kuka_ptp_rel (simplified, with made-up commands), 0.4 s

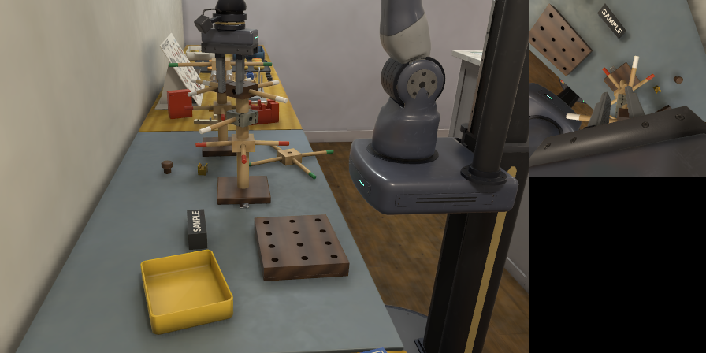R joints -1 20 90 1 69 111, 462 7 1091, 1 1 -100, 94 -35 0, 28. Torso joints 550. Base. Camera 462 1009 1323, -7 -91 -40, -100 7 1

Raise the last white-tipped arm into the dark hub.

PTP_REL {A1 1.04, A2 5.59, A3 -0.43, A4 -0.91, A5 -4.97, A6 15.07}
